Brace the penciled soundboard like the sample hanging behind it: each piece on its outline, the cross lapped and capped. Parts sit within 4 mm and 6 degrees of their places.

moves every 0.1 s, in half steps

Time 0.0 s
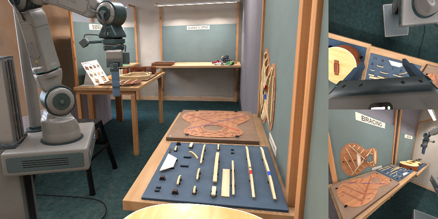C514 R462542481500600500485500599110e386464520

hold
B500500503
B500500512
B500500525
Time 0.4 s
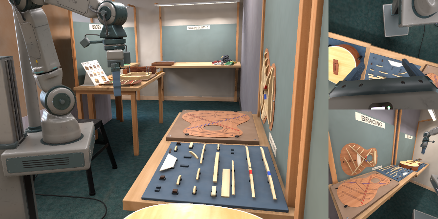C514 R463542483500600500484500599110e386464520

B500500538
R500500502 B500500548
B500500557
B500500565
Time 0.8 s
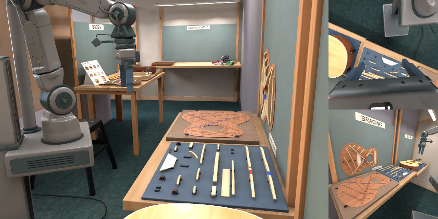C514 R470542496500600500469500595110e388464520

B500500571
R500500502 B500500576
B500500580
B500500581
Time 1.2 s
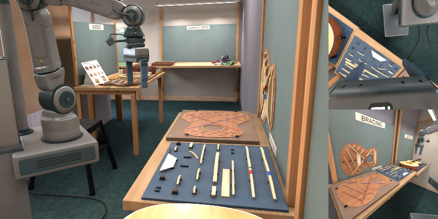C514 R477542517500600500449500586110e390464522

B500500580
B500500576
B500500572
B500500565
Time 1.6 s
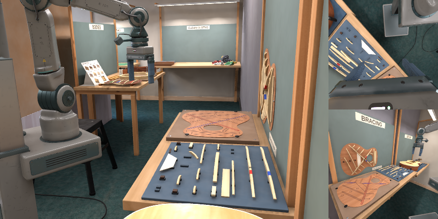C514 R478542538500600500431500573110e393464524

B500500557
B500500547
R502500498 B500500536
B500500524
